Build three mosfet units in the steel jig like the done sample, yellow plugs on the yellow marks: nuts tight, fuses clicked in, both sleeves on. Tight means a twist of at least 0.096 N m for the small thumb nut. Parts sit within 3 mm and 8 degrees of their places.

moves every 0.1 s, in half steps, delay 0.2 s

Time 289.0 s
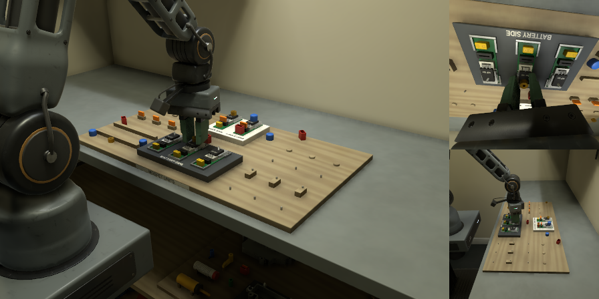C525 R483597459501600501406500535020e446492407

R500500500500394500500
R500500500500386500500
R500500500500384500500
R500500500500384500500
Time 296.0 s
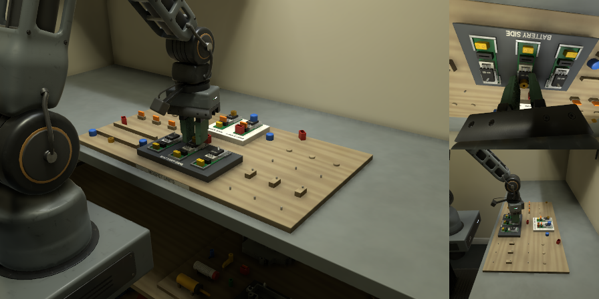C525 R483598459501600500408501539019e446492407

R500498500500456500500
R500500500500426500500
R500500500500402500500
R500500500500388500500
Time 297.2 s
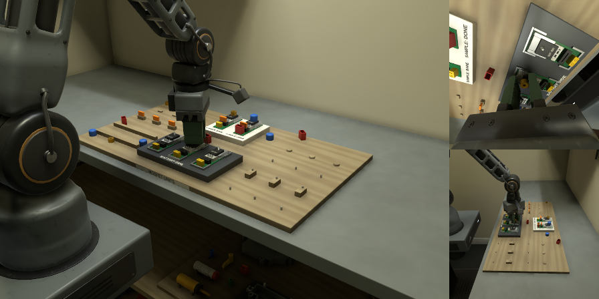C525 R483597459501600501511501401019e446492407

R500500500498384500500
R500500500498384498500
R500500500500384500500
R500498498500384500500
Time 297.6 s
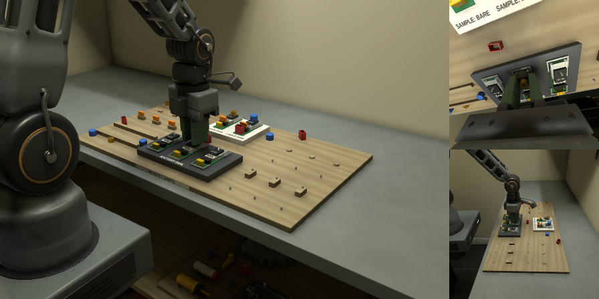C525 R483597459501600501584500446019e446492407

R500500498500384500500
R500500500500384500500
R502500500500384500500
R502500500500382500500
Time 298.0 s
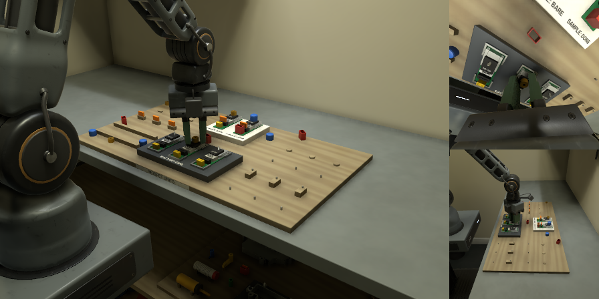C525 R483597459500600501595499531019e446492406

R500500500500384500500
R500500502500384500500
R500500502500384498500
R500500500500384498500
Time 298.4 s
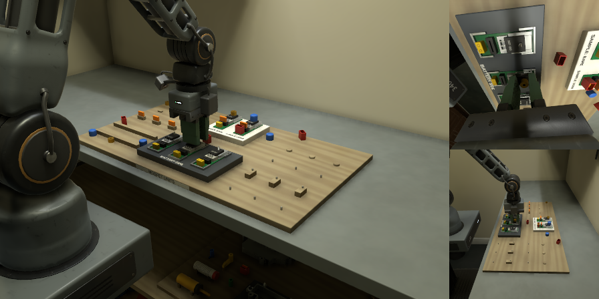C525 R483597459500600501536499593019e446492407

R500500500498384500500
R500500500498396500500
R500500500500414500500
R500498500500444500481
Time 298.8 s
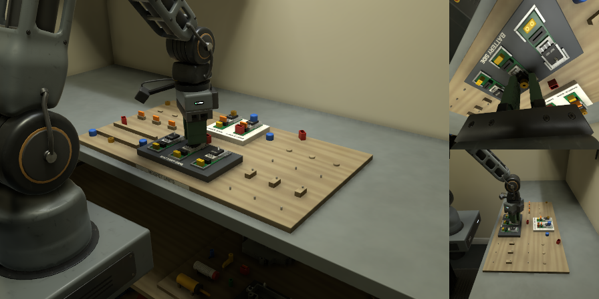C525 R483597459501600500453500588019e446492407

R502500500500476500500
hold
R500500500
hold
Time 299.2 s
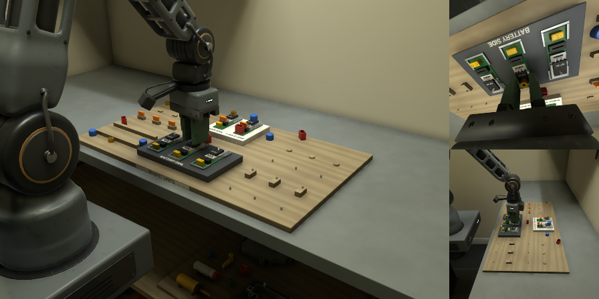C525 R484597459501600500432500573019e446492407

hold
hold
hold
R500500500500516500500
R500500500500544500500
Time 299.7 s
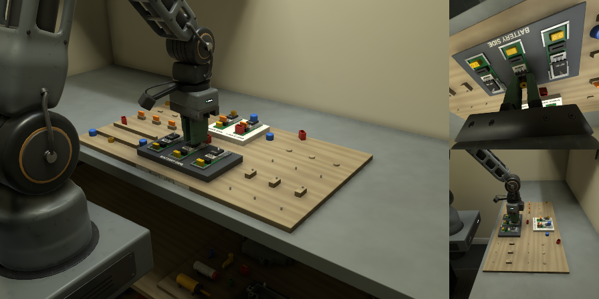C525 R483597459501600500432500573013e446492407

R500500500500574500500
R500500500502598500500
R500500498502612500500
R500500498500614500500
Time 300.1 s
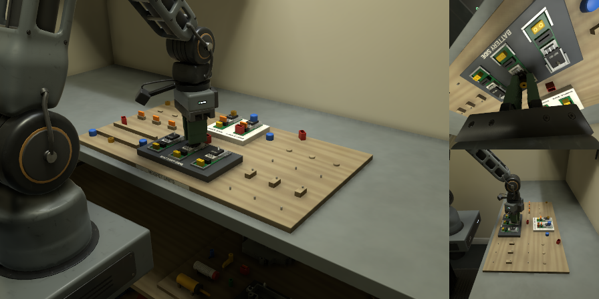C525 R483597459501600501478499598013e446492407

R500502500500616500500
R500502500500616500500
R500500500500616500500
R500500500502616500500
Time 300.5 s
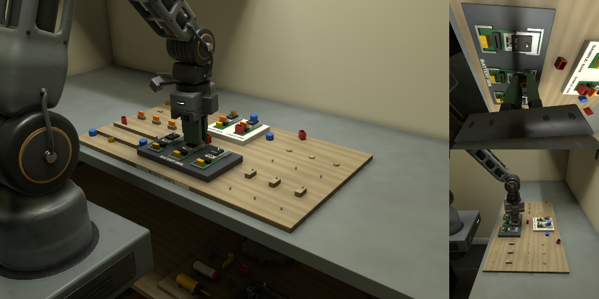C525 R483597459501600501561499579013e446492407

R498500500502616500500
R498500500500616500500
R500502502500616500500
R500502502500616500500
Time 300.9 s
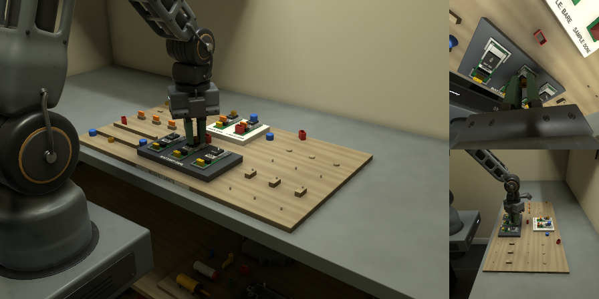C525 R483597459501600501600499502013e446492407

R500500500502616500500
R500500500502616500500
R500500500500616500500
R500502502500616500500
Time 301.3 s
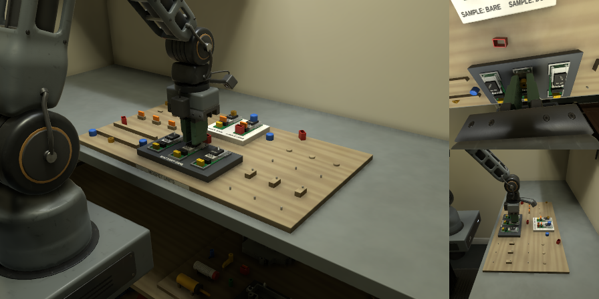C525 R483597459501600501565501424013e446492406

R500502502500616500500
R500500500502616500500
R500500500502616500500
R500500500500616500500
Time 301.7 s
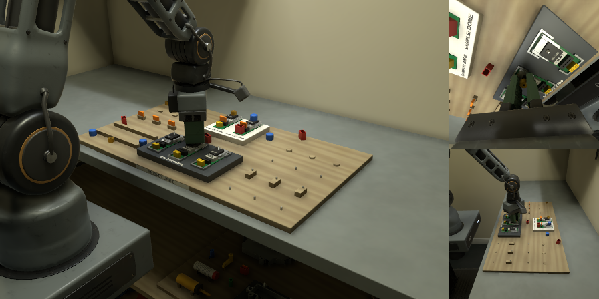C525 R483598459501600501481501402013e446492407

R502502500500616500500
R502500500500616500500
R502500500500616500500
R502500500500616500500
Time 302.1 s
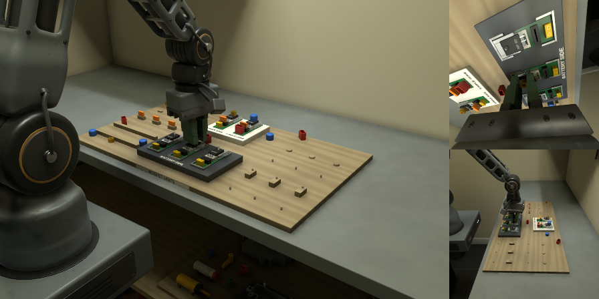C525 R483598459501600501412501452013e446492407

R500500500500606498500
R500500500500584498500
R500500500500556500500
R500502500500524500500
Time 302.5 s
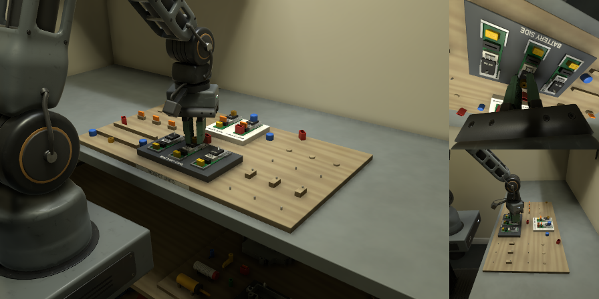C525 R483598460501600500404501528013e446492407

hold
hold
R500500500500500500510
R500500500500500500507
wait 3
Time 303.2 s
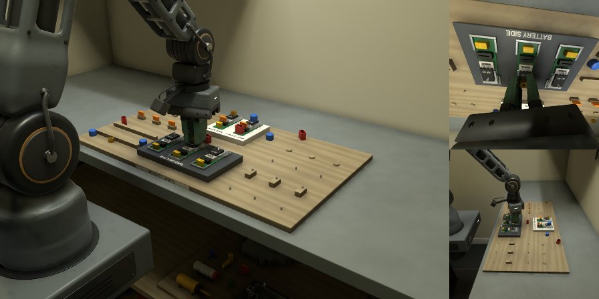C525 R483598459501600500408501538013e446492407

hold
R500500500500494500500
R500500500500470500500
R500500500500442500500
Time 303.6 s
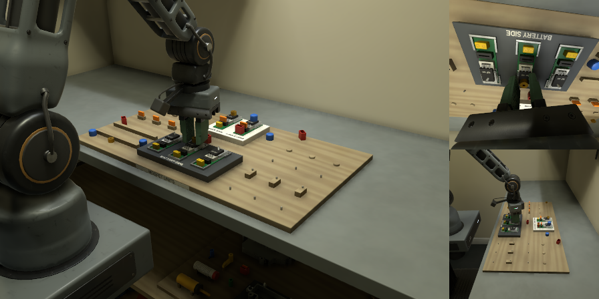C525 R483598459501600500407501538020e446492407

R500500500500414500500
R500500500500394500500
R500500500500386500500
R500500500500384500500
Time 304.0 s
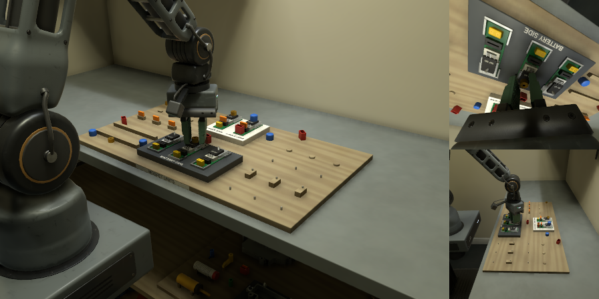C525 R483598460501600501401501487020e446492407

R500500500500382500500
R500500500500384500500
R500500498500384500500
R500500498500384500500
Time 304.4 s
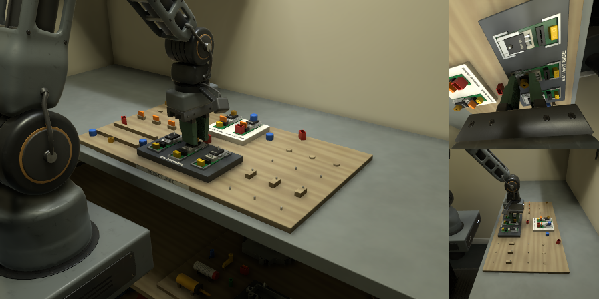C525 R483598460501600501439502421020e446492407

R498498500498384500500
R498498500498382500500
R500500500500384500500
R502500498500384500500
